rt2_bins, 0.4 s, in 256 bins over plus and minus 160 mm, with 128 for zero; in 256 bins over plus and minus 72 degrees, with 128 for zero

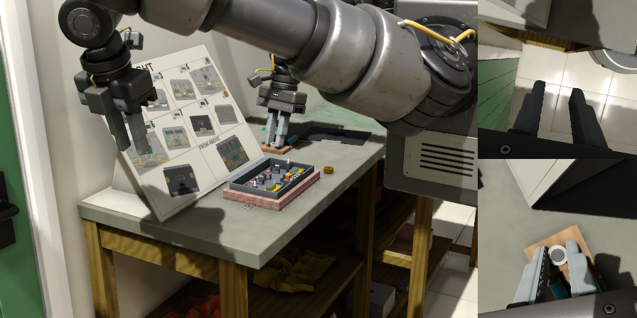R 544 -188 25, 5 25 -97, 98 -18 0, 20. L 474 329 186, 2 -26 -97, -100 -5 0, 27. Base. Camera -169 944 486, 55 -76 -35, -82 -58 -3

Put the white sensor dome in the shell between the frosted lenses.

0 126 132 150 128 128 128 215 128 128 128 128 128 128 192 128 128 128
